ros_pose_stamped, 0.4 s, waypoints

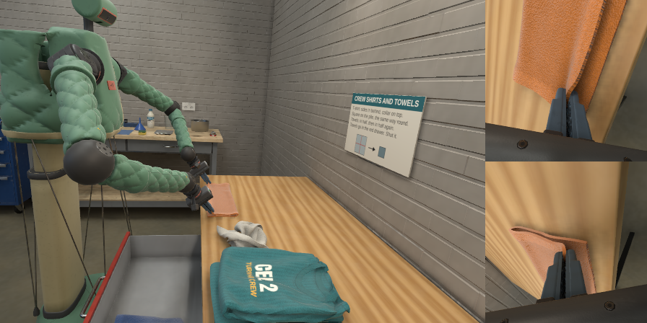R 613 -210 831, 56 34 -75, -80 0 -60, 3. L 617 209 825, 60 -9 -80, -80 0 -60, 3. Base. Camera 542 -1461 1387, 16 96 -24, 99 -14 7
right_pose: {position: {x: 0.6127, y: -0.2097, z: 0.8314}, orientation: {x: -0.700, y: 0.621, z: -0.104, w: 0.336}}
right_gripper: {position: 0.0025}
left_pose: {position: {x: 0.6165, y: 0.2089, z: 0.8248}, orientation: {x: -0.659, y: 0.681, z: -0.254, w: 0.194}}
left_gripper: {position: 0.0028}
base: {forward: 0.0000, left: 0.0000, turn_left: 0.000}

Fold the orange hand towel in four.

right_pose: {position: {x: 0.6107, y: -0.2094, z: 0.8314}, orientation: {x: -0.695, y: 0.614, z: -0.125, w: 0.351}}
right_gripper: {position: 0.0022}
left_pose: {position: {x: 0.6145, y: 0.2092, z: 0.8228}, orientation: {x: -0.652, y: 0.675, z: -0.273, w: 0.211}}
left_gripper: {position: 0.0006}
